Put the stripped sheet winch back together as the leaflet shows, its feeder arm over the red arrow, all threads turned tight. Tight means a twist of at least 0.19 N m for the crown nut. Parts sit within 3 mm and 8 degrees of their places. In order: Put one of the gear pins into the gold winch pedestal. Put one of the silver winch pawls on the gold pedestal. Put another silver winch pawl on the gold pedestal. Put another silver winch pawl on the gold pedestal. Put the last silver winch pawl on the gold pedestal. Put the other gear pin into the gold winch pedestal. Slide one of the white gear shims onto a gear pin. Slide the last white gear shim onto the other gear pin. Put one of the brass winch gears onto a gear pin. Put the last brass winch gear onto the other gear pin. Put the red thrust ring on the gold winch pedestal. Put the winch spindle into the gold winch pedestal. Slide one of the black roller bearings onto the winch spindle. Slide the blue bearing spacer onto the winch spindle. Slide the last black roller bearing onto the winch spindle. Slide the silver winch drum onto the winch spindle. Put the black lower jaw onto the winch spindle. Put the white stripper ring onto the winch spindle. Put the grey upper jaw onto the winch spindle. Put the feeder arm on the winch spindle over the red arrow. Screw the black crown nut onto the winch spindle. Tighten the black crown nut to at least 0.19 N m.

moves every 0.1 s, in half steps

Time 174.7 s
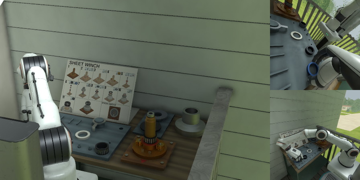C525 R384727632499600500536500407058t522526677i534605678m509604678r486557594l470555585e404626572

Rt500504500i500495500m500494500
Rt499499500i500495500m500500499
Rt500501500i500499500m500499500
Rt500507499i499498500m500497499r500500498l501500499
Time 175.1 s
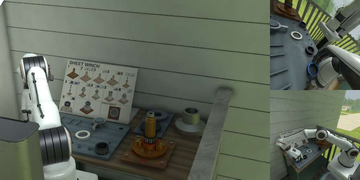C525 R384727633499600500536500407057t521525677i534603678m509603678r486557594l470555585e404626572

Rt501513498i499496499m500494499r500500496l501501496
R501496497t501515498i499494499m499493498r500500496
R503482496t501513498r500500496l501501496
R507462497t501514498i499493499m500492498r500500496l501501496
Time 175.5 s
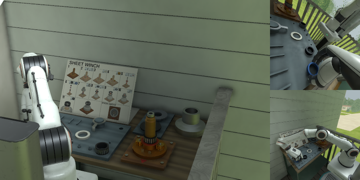C525 R384725633499600500536500407054t522527677i534602678m509603678r486557589l470556580e404626572

R527448492r500500496
R550444488r500501496l500501497
R579440481498500501500r500501496l500501497
R605438473497500499500
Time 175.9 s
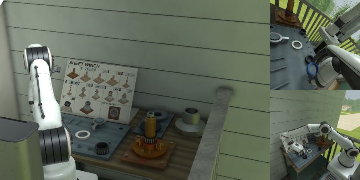C525 R397713630498600500536501407054t522527677i533602678m509602678r486558584l470558575e410615567

R620442468497498499500t500514498r499501496l500501497
R624446467
R624448467
R624450464496500497500r500502498l500501499
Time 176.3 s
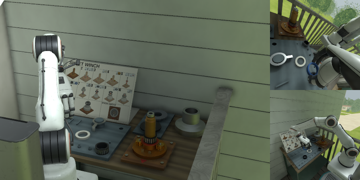C525 R423701624497600500537501407054t521527677i533602678m509602678r486559581l469559573e423601558

R624454462496498497500
R625456460
R626456459498496496500
R624456458498496496500
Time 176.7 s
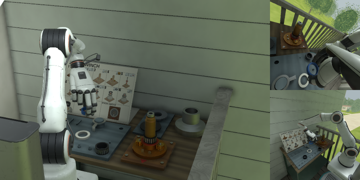C525 R450692616497600500539501408054t521527677i533602678m509602678r486560579l469560572e433592548

R624456458498494496500
R626458457500494496500
R627458454500492496500
R626458453498490496500
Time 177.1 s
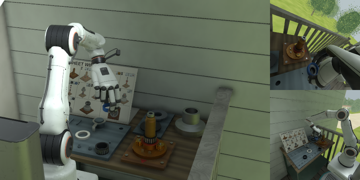C525 R477683607497600501544502410053t521527677i533601678m509602678r486560579l469560572e440587538

R626460453498490496500
R624464453498488496500
R626466453500486496500
R621474452500486496500
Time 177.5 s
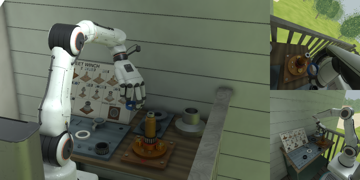C525 R500677599497600501551503414053t521527677i533601678m509602678r486560579l469560572e446584530

R610490456498488496500
R588508466498490496500
R554524479498492496500
R524536489
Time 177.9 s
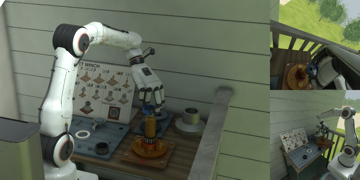C525 R519679592497600501558502419053t521527677i533601678m509602678r486560579l469560572e450583528

R505546497
R501546497
R499528498
R499508498501500497500
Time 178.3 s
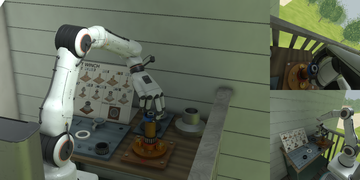C525 R520686592499600500558501419053t521527677i533601678m509602678r486560579l469560572e451585530

hold
hold
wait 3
R500500500498500501500
R503502501
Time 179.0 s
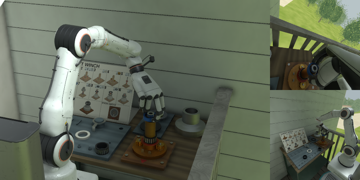C525 R520686592499600500558500419053t521527677i533601678m509602678r486560579l469560572e451585531

R503506501498500501500
R502510499
R499514498
R499518498
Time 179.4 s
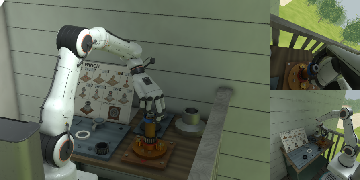C525 R520689592499600499558500419053t521527677i533601678m509602678r486560579l469560572e452586532

R499530498
R499544498
R499550498
R499550498
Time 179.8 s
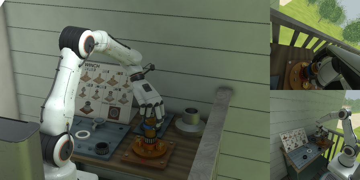C525 R520698592499600499558500419053t521527677i533601678m509602678r486560579l469560572e454587535

R499548498
R499540498
R499526498
R499516498
